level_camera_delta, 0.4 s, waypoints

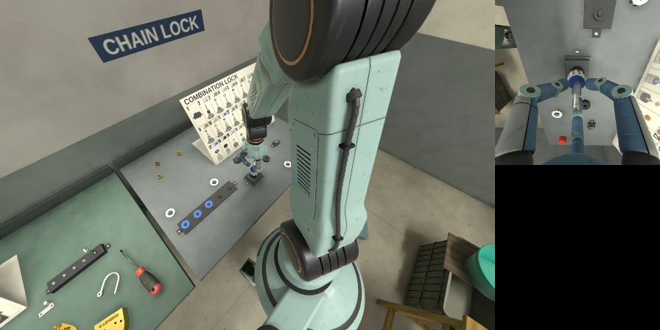R 27 571 405, 0 100 0, -28 1 96, 29, tips 0 -23 146, 20 11 146, -20 11 146. Base. Camera 672, 0 82 58, 100 0 0

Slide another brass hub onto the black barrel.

R490440500500501500502t500499500i501500500m499500500 B500500500
